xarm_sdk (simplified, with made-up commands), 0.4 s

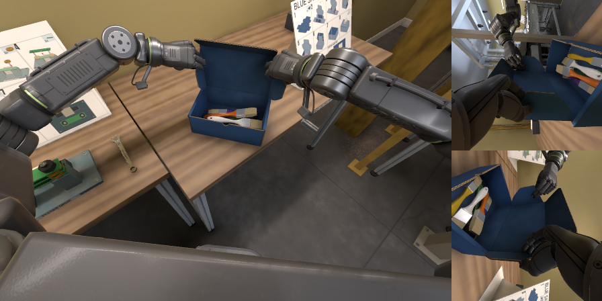R 581 -97 190, 70 -17 -70, 38 91 16, 14, tips 13 31 101, 19 56 104, 5 59 103, -8 34 52, -17 33 47. L 606 136 188, 67 -32 -67, 19 94 -27, 0, tips 11 -35 102, 15 -45 104, 6 -46 104, -8 -36 47, -18 -35 43. Base. Head 6 57. Camera 124 7 510, 53 5 -84, 10 -99 0
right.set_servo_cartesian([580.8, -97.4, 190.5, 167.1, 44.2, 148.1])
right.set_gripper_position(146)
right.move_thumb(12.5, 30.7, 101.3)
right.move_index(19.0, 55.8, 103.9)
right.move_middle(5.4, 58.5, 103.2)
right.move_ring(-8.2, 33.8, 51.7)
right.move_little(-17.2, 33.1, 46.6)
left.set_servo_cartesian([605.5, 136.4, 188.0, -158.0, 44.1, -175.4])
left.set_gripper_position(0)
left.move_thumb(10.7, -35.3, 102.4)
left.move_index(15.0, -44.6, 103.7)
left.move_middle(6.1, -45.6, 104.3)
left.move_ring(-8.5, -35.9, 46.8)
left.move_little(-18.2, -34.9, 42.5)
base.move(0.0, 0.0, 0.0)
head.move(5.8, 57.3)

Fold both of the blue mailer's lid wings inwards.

right.set_servo_cartesian([572.8, -93.6, 190.0, 164.4, 44.0, 145.7])
right.set_gripper_position(0)
right.move_thumb(15.4, 48.7, 94.4)
right.move_index(17.9, 42.7, 100.7)
right.move_middle(4.9, 45.2, 100.5)
right.move_ring(-8.1, 33.7, 48.5)
right.move_little(-17.6, 33.2, 43.7)
left.set_servo_cartesian([605.4, 136.3, 188.2, -157.9, 44.1, -175.4])
left.move_thumb(15.4, -56.4, 91.8)
left.move_index(16.3, -32.0, 97.3)
left.move_middle(4.1, -33.8, 97.5)
left.move_ring(-8.9, -35.3, 47.3)
left.move_little(-17.7, -34.1, 43.1)
base.move(0.0, 0.1, 0.0)
